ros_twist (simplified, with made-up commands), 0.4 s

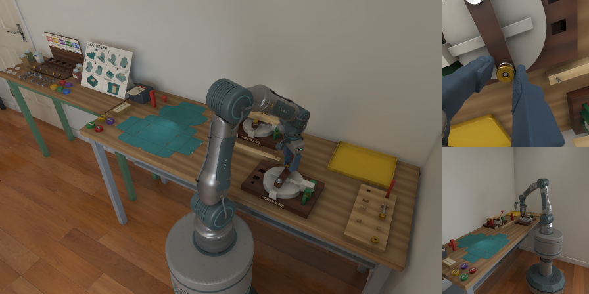R 440 -75 103, 3 4 -100, 50 87 5, 33. Base. Camera -508 -497 987, 60 50 -62, 63 -78 -2

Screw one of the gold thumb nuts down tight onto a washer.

twist: {linear: {x: -0.032, y: 0.001, z: -0.001}, angular: {x: -0.01, y: 0.02, z: 2.22}}
gripper: {position: 0.033}
cmd_vel: {linear: {x: 0.000, y: 0.000}, angular: {z: 0.000}}
